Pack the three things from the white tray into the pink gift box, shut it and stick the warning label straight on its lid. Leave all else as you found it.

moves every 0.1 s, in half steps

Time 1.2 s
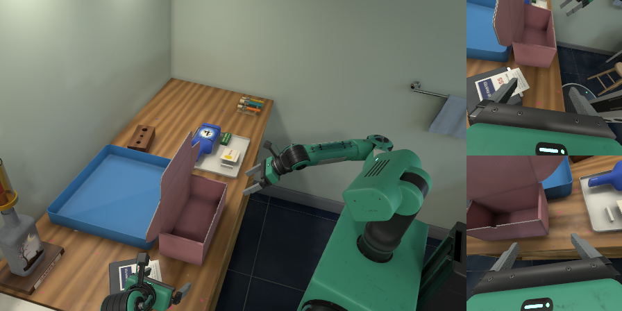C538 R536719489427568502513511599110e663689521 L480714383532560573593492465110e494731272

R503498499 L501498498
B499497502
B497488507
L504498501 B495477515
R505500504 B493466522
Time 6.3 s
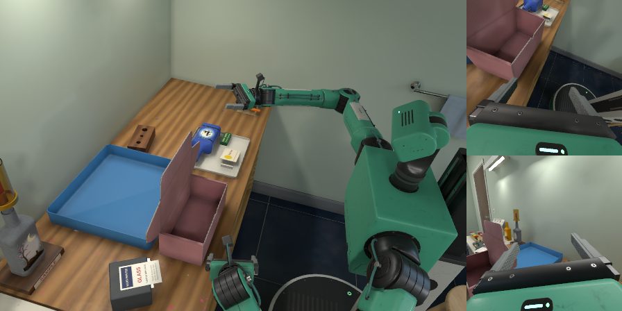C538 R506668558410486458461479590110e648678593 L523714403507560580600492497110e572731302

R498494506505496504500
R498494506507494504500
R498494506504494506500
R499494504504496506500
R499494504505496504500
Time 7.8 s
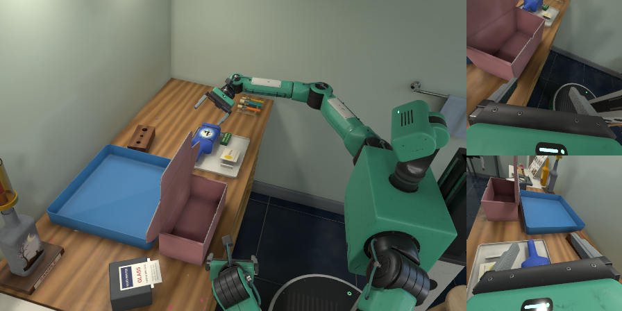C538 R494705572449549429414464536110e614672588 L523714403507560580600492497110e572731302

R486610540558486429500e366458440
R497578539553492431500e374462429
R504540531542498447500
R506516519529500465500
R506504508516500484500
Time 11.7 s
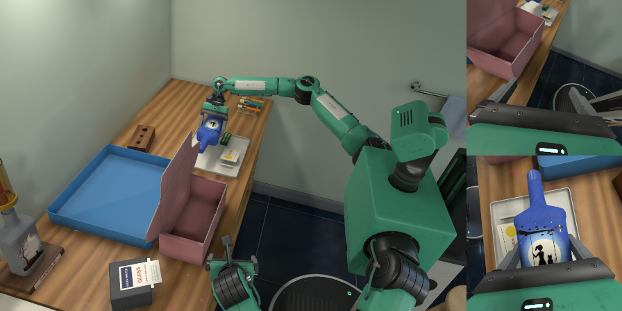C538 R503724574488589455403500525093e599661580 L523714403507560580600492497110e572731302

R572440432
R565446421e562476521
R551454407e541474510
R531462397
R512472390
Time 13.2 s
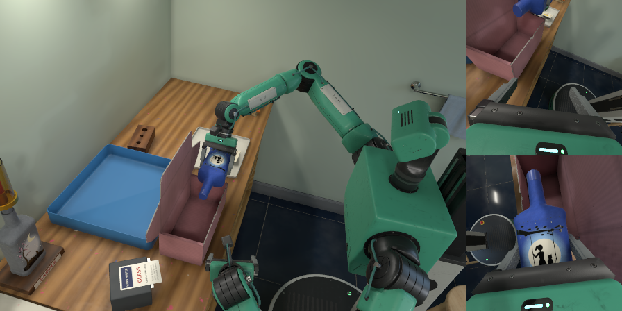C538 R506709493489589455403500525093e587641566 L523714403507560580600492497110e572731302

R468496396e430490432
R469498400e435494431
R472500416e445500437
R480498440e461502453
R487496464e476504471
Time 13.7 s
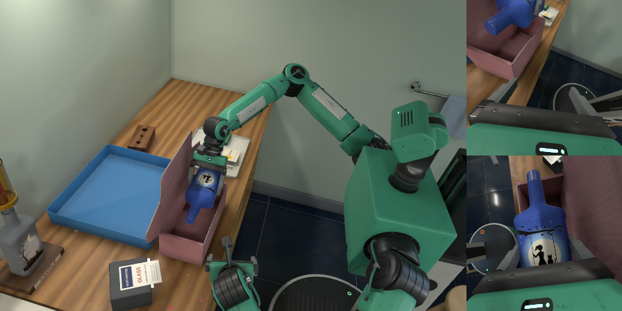C538 R497710466489589455403500525093e572639549 L523714403507560580600492497110e572731302

Re487504487
hold
hold
hold
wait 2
R503496503
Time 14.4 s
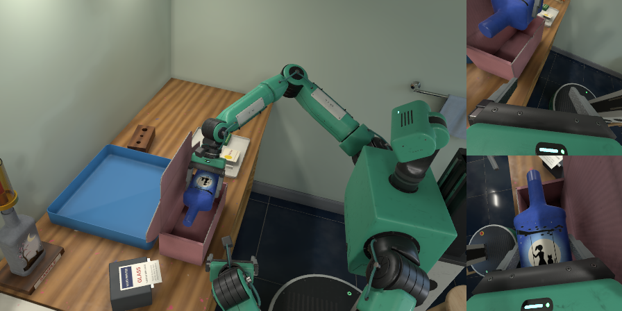C538 R496710464488589455403500525093e571639548 L523714403507560580600492497110e572731302

hold
R503496503
hold
hold
R497512501
R493530502
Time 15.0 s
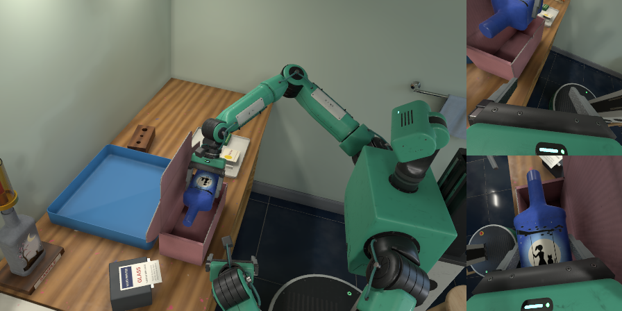C538 R496710464488589455403500525093e571639548 L523714403507560580600492497110e572731302

R492544504
R495550502497500501500
R497560501e483532494
R499564502
R502564501
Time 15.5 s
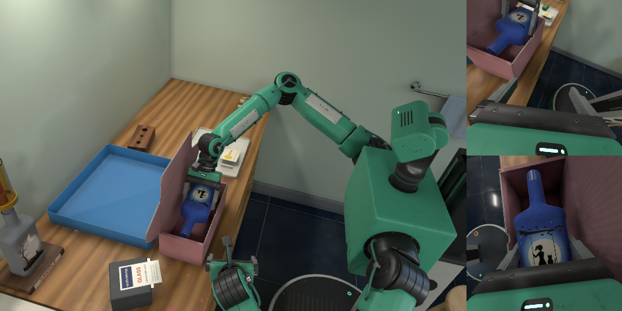C538 R494728465488588454403500525093e567647547 L523714403507560580600492497110e572731302

R504560501
R503548503
R503534503
R502522501
R504516501
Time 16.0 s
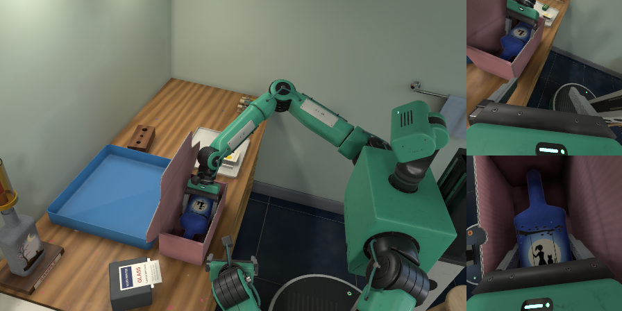C538 R494741465488588455403500525093e564655546 L523714403507560580600492497110e572731302

R502506501
hold
hold
hold
R504498501500500500510
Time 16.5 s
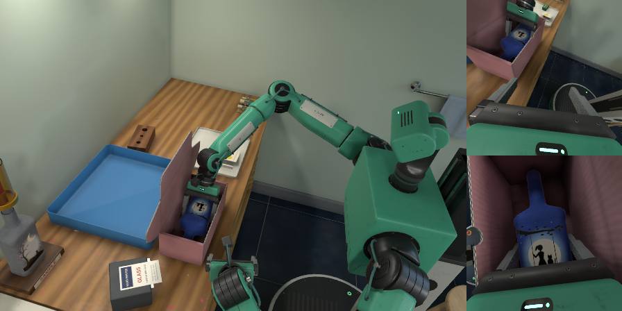C538 R494742465488588455403500525097e564655546 L523714403507560580600492497110e572731302

R504498501500500500507
hold
hold
R502490501
R502472501
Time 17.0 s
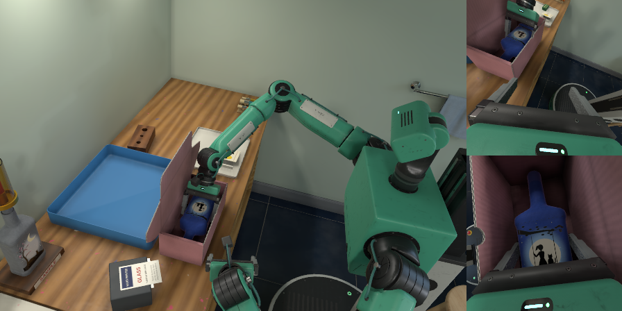C538 R494741465488588455403500525100e564655546 L523714403507560580600492497110e572731302

R502448501
R501426503e512464502
R503412503e515458501
R503406503e516460501
R508416520e521468512
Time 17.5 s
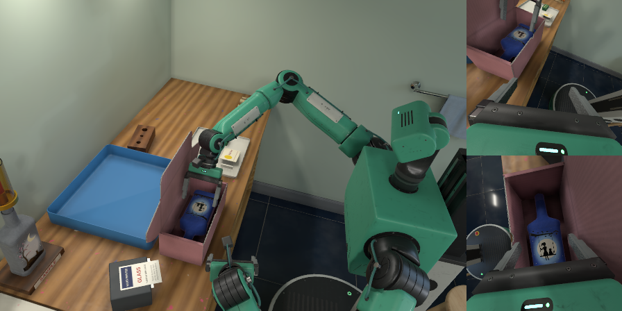C538 R494719465488588455403500525100e568645547 L523714403507560580600492497110e572731302

R518430546e535474533
R529450571e545488549
R537476591e553500560
R540494598
R539498602498498499500
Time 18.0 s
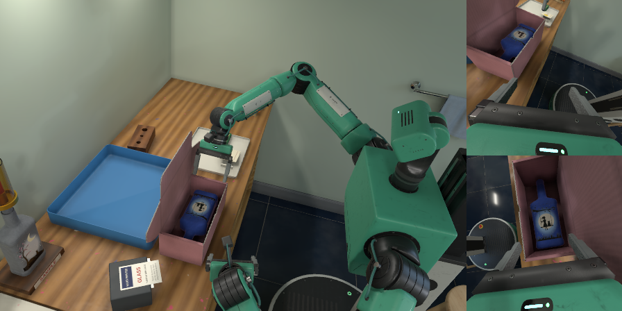C538 R503711487488588454403500525100e583641562 L523714403507560580600492497110e572731302

R537502601496498501500
R537508601490500503500e569536564
R535514603486500504500e570542560
R530518603482500504500e568552555
R528522605480500504500
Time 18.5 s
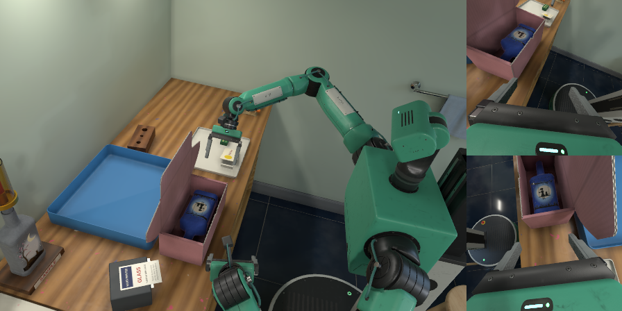C538 R512714516485581443403500525100e603652580 L523714403507560580600492497110e572731302

R528526605479500506500
R528524605477500505500
R526524602477498505500
R526522596479498506500e537538517
R523520588482500504500e532526511
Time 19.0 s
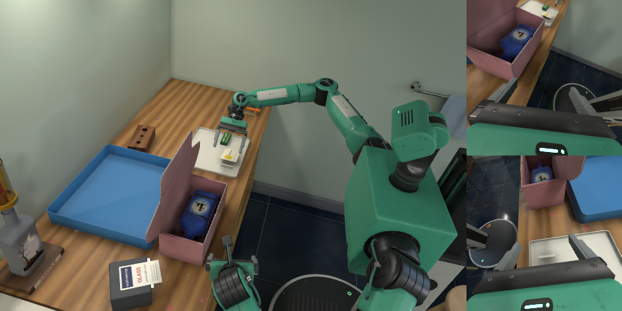C538 R519721541482568429403500524100e620667589 L523714403507560580600492497110e572731302

R520516572484500503500e519522506
R515512549489500502500
R507506528
R503502510498500499500
R503498499
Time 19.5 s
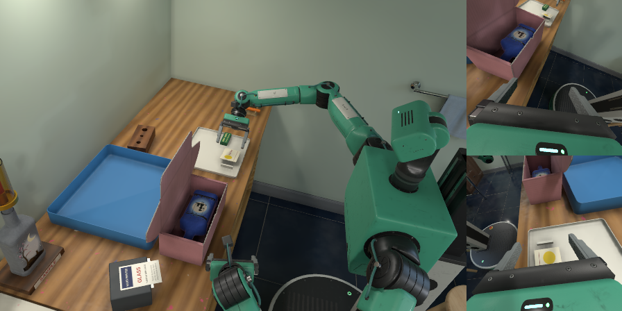C538 R522724554481560422403500524100e623671590 L523714403507560580600492497110e572731302

hold
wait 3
R499498496
hold
hold
R503496499
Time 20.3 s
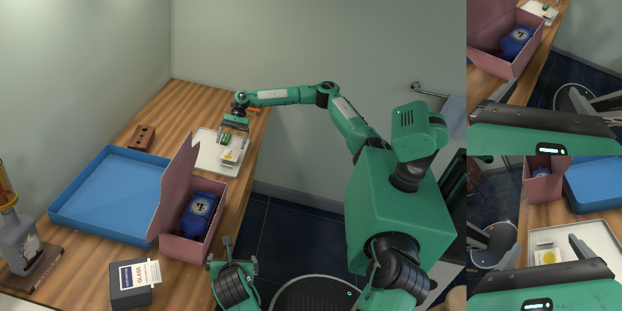C538 R522724553481560423403500524100e623671590 L523714403507560580600492497110e572731302

hold
R503500499500500500488
R503514497
R504530495
R504546493
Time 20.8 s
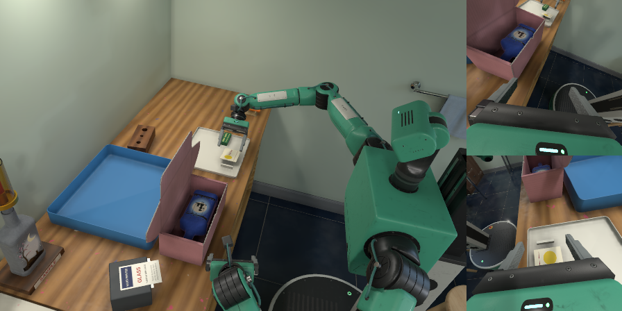C538 R522728553481560423403500524088e623672590 L523714403507560580600492497110e572731302

R504556493
R503558497
R501550498e487512495
R501538498e482508496
R501524498e491506497
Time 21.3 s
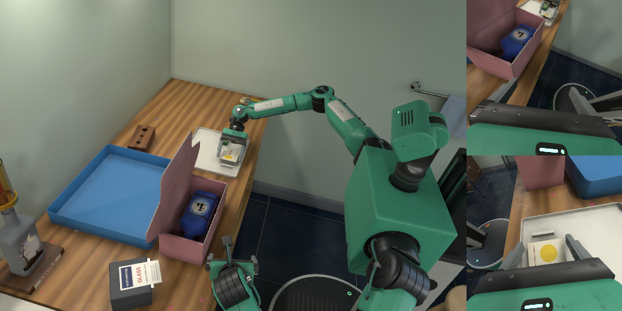C538 R523743552481560423403500524088e620676590 L523714403507560580600492497110e572731302

R503512499e494504498
hold
hold
hold
R501498498499500502484
hold
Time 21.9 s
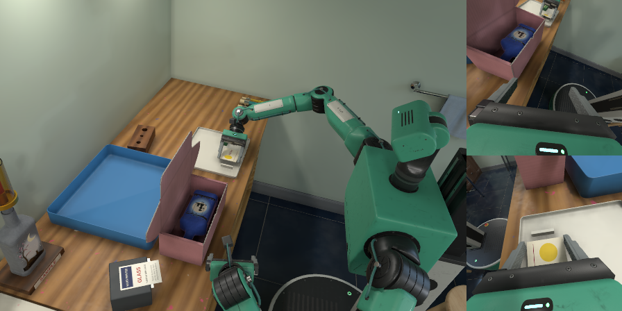C538 R523744552481560422403500524074e619677590 L523714403507560580600492497110e572731302

R502498501500500500500
R502496501
R503486499
R503470499500500500497
R500450494502500501500
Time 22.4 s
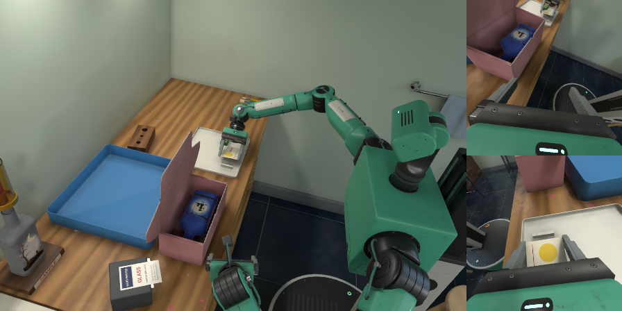C538 R523741552481560422403500524075e620676590 L523714403507560580600492497110e572731302

R498434482504500499500
R490432461504500499500
R481444432507500498500e479470493
R475456411507500498500e466468488
R472460402509500499500e456472485
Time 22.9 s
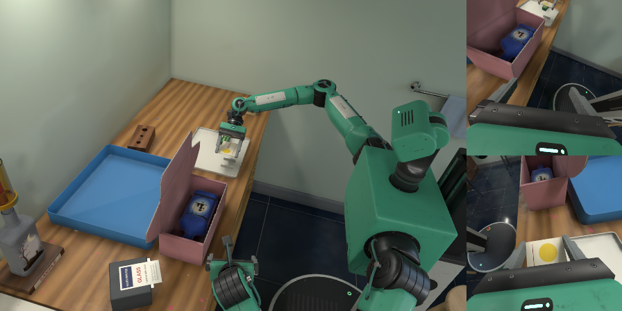C538 R518725536482565426403500524075e618669589 L523714403507560580600492497110e572731302

R474462404509500499500e451470481
R474462404509502499500e450468479
R474464402509502499500e444464472
R472466402507500498500e438460466
R472470402507500498500
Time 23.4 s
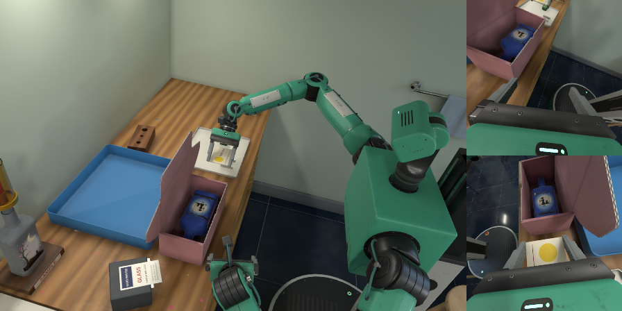C538 R509715509483571432403500524075e604659582 L523714403507560580600492497110e572731302

R473478400
R474486398502500501500
R472494397e429478448
R472498395
R474500396
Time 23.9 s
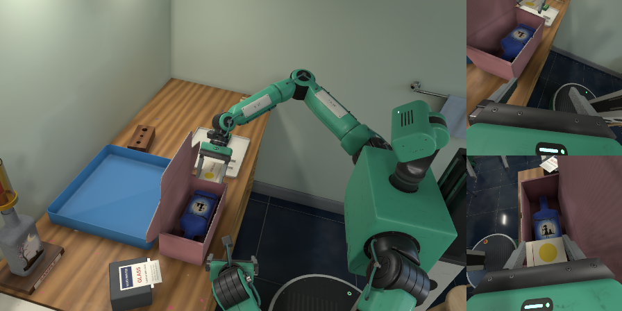C538 R501713481483573434403500524075e586652569 L523714403507560580600492497110e572731302

R474502396
R474504398
R473512406e437494430
R477524414
R479538425
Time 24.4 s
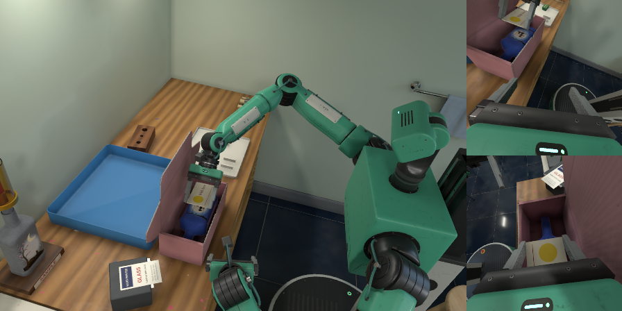C538 R493718454483573434403500524075e569650552 L523714403507560580600492497110e572731302

R483550439
R489554458
R494550479
R501538492
R503528499
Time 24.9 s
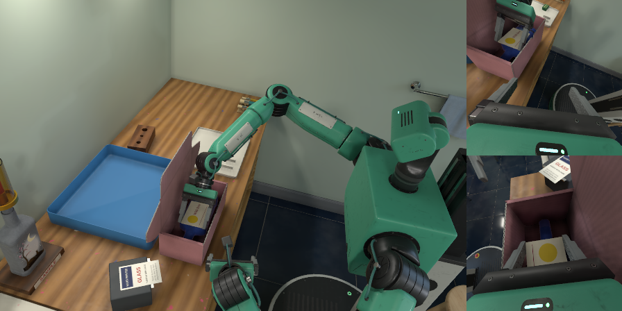C538 R490731446483573434403500525075e561658543 L523714403507560580600492497110e572731302

R502516501
R501508503
hold
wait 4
R503498503
R502498505
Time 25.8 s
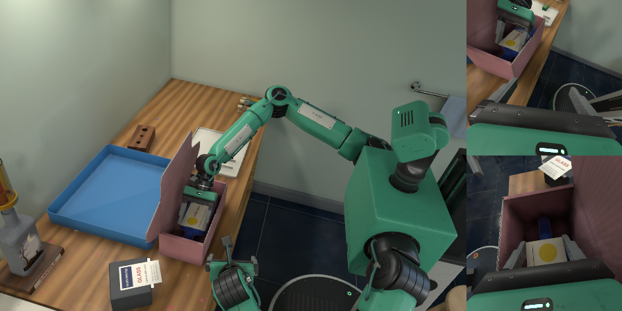C538 R490733446483573434403499525075e561659543 L523714403507560580600492497110e572731302

hold
hold
hold
R502498501500500500510
hold
hold
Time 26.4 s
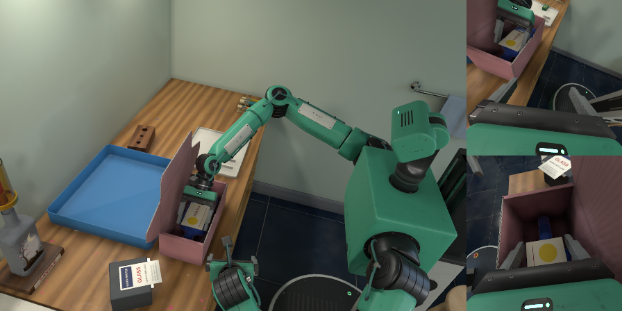C538 R490733446483573434403500525085e561659543 L523714403507560580600492497110e572731302

hold
R502488501
R502472501
R507454515
R515442541
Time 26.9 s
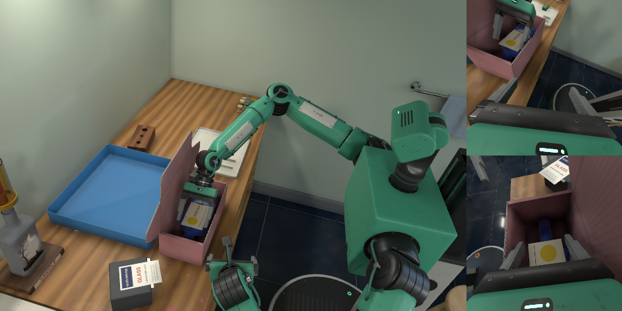C538 R490728447483573434403500525085e563656545 L523714403507560580600492497110e572731302

R521440568e541470548
R527452587
R530460597
R531470600
R533480602
